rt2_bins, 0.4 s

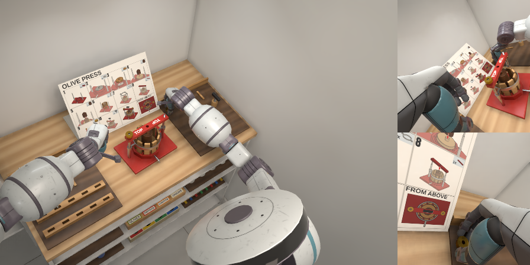R 822 -435 29, 5 2 -100, 87 -50 3, 23, tips 22 35 153, 34 78 155, 9 78 155. L 654 15 259, 15 -10 -98, -81 56 -18, 35, tips 21 -30 154, 34 -85 155, 9 -86 154. Base. Camera -51 316 1430, 39 -45 -80, -60 -79 15

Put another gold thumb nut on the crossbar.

0 128 128 128 128 128 128 242 128 134 126 127 125 127 128 126 127 128 128 128 128 128 128 180 128 128 128 128 128 128 128 128 128 128 128 128
